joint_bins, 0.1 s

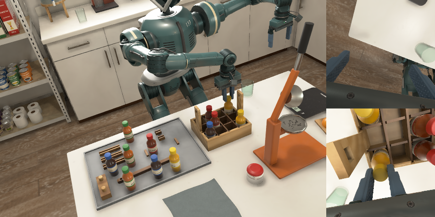R joints 101 6 -106 89 -78 76 89, 426 44 888, 0 1 -100, -16 -99 -1, 25. L joints 5 95 9 111 100 -102 23, 345 443 999, 0 0 -100, 0 -100 0, 110. Torso joints 335. Base. Camera 1293 -668 1720, -73 32 -61, 50 85 -15

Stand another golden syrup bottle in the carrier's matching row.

126 127 127 127 127 127 128 0 128 128 128 128 128 128 128 255 128 128 128 128
